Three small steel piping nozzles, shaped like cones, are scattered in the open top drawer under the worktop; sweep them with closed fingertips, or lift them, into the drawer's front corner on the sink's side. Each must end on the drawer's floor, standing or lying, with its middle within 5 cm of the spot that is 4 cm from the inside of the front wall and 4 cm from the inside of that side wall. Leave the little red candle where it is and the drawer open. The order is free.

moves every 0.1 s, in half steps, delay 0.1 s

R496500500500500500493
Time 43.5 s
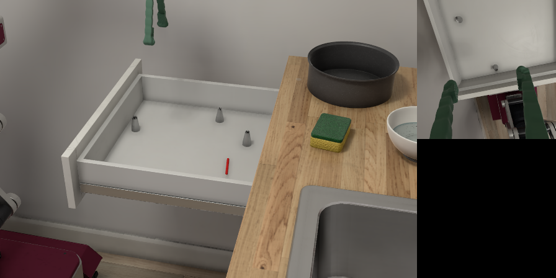C532 R469649599500600500476500403096e394529599

R508512503500502498500
R527534508500508496486
R545558513498512494500
R557576514498516492489
R561582516497518490500
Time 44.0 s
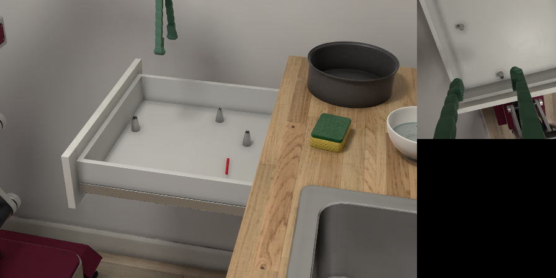C532 R474656600502600500472500404078e399535600

R563584516495518490489
R563582516495516490500
R563584518495516488489
R563582516495518488500
R561580516495518490493
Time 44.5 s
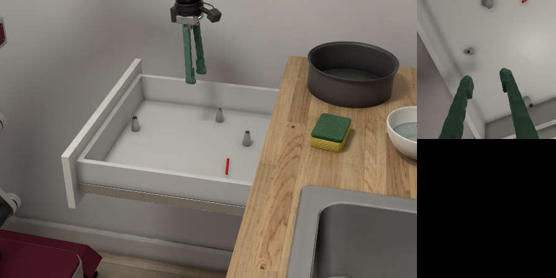C532 R494682605509599495455499411045e414557608

R555574515495516490500
R543560511497512490500
R525536508498508492500
R508512501
hold
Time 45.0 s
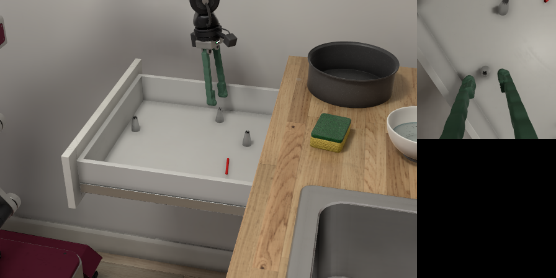C532 R506698608513599490445499416038e421581613

hold
hold
hold
hold
R494496502
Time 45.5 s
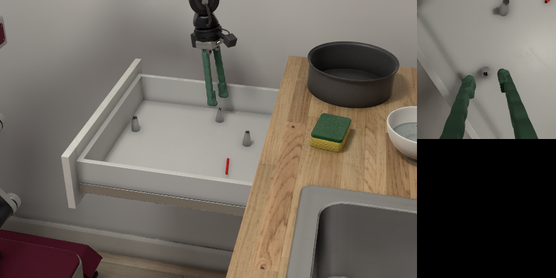C532 R506698608514598490445500416038e421581614

hold
hold
R496496500
hold
R496502498
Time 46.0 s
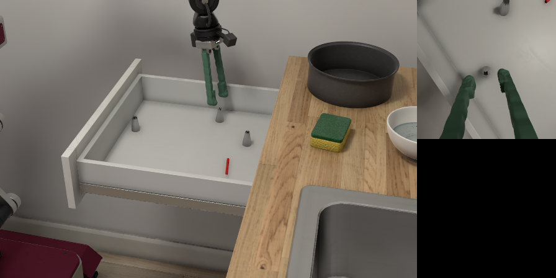C532 R506697608514598490445500416038e421580614

R496526498
R496548496
R496550496
R500538496
R498526496
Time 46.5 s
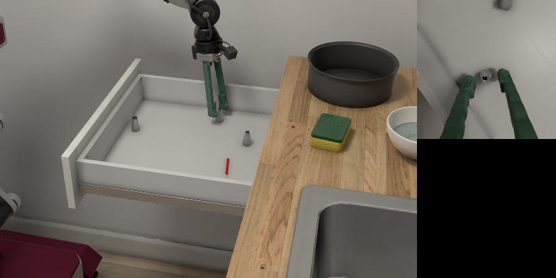C532 R507707607514599490445499416038e422587613

R496518498
hold
hold
hold
R494498500500500500475
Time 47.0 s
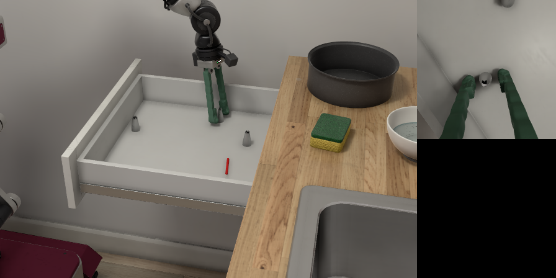C532 R507710607514598490445500417038e423592613

hold
hold
R494498498
hold
R494498500500500500495
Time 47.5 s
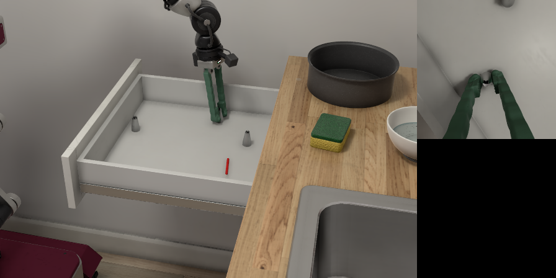C532 R507710607514599490445499417017e423592613

R494498500
hold
hold
hold
hold
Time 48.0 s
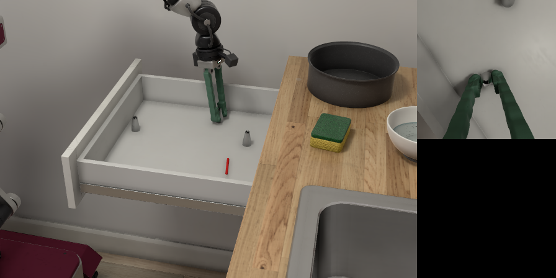C532 R507710607514599490445499417016e423592613

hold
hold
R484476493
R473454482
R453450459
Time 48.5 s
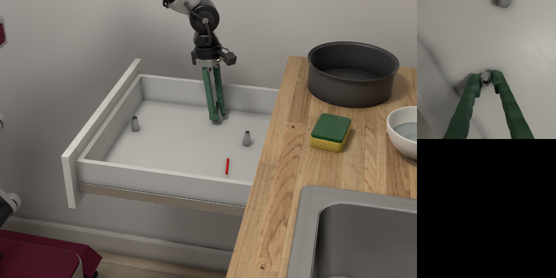C532 R506707606514598490445500416016e423590613

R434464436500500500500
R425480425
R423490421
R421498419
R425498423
